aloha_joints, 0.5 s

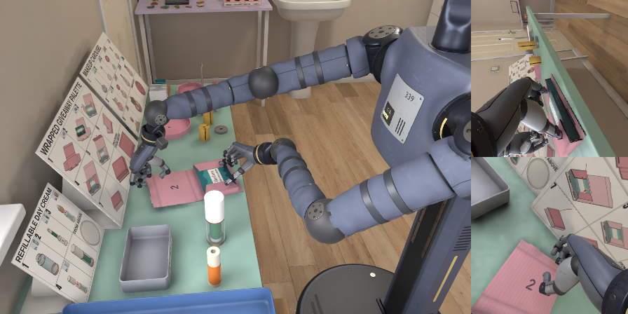R joints 69 15 -65 35 62 -66 5, 704 -198 42, -31 -7 -95, 93 21 -32, 24, tips 16 19 107, 17 73 107, 6 44 75, -10 40 66, -21 39 59. L joints 47 -9 -91 77 -9 -54 6, 489 -242 29, 79 8 -61, -11 99 -1, 61, tips 10 5 125, 12 -98 126, 6 -44 73, -10 -40 65, -21 -39 58. Torso joints 669. Base. Camera 560 718 778, -9 -81 -58, -99 11 0
[0.822, -0.155, -1.582, 1.346, -0.153, -0.942, 0.111, 0.63, 0.010, 0.005, 0.125, 0.012, -0.098, 0.126, 0.006, -0.044, 0.073, -0.010, -0.040, 0.065, -0.021, -0.039, 0.058, 1.201, 0.268, -1.134, 0.619, 1.075, -1.147, 0.087, 0.25, 0.016, 0.019, 0.107, 0.017, 0.073, 0.107, 0.006, 0.044, 0.075, -0.010, 0.040, 0.066, -0.021, 0.039, 0.059, 0.669, 0.000, 0.000, 0.000]

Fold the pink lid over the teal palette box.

[0.821, -0.155, -1.582, 1.330, -0.142, -0.932, 0.110, 0.62, 0.015, 0.003, 0.125, 0.015, -0.098, 0.126, 0.006, -0.044, 0.073, -0.010, -0.040, 0.066, -0.021, -0.039, 0.058, 1.117, 0.287, -1.124, 0.646, 1.038, -1.001, 0.099, 0.26, 0.016, 0.019, 0.107, 0.016, 0.074, 0.108, 0.006, 0.044, 0.075, -0.010, 0.040, 0.067, -0.021, 0.039, 0.059, 0.669, 0.000, 0.000, 0.001]
